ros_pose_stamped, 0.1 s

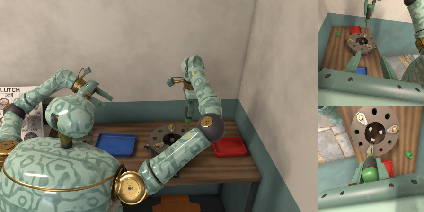R 538 -341 274, 0 0 -100, 94 34 0, 29. L 488 12 286, 1 -91 -42, -100 0 -1, 52. Base. Camera -514 -491 991, 81 22 -55, 27 -96 2
right_pose: {position: {x: 0.5385, y: -0.3407, z: 0.2739}, orientation: {x: 0.576, y: 0.817, z: 0.000, w: 0.002}}
right_gripper: {position: 0.0289}
left_pose: {position: {x: 0.4880, y: 0.0116, z: 0.2864}, orientation: {x: 0.596, y: -0.596, z: 0.383, w: 0.379}}
left_gripper: {position: 0.0523}
base: {forward: 0.0000, left: 0.0000, turn_left: 0.000}

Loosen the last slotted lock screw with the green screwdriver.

right_pose: {position: {x: 0.5383, y: -0.3398, z: 0.2742}, orientation: {x: 0.751, y: 0.660, z: 0.000, w: 0.002}}
right_gripper: {position: 0.0189}
left_pose: {position: {x: 0.4884, y: 0.0114, z: 0.2860}, orientation: {x: 0.596, y: -0.596, z: 0.383, w: 0.378}}
base: {forward: -0.0001, left: -0.0001, turn_left: 0.000}
